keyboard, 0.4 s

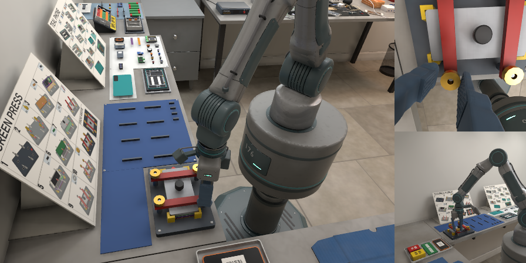R 61 595 488, 1 100 4, 12 -4 99, 33. Base. Camera 657, 4 64 77, 100 -6 0

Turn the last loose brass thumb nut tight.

> s1 q1 x16
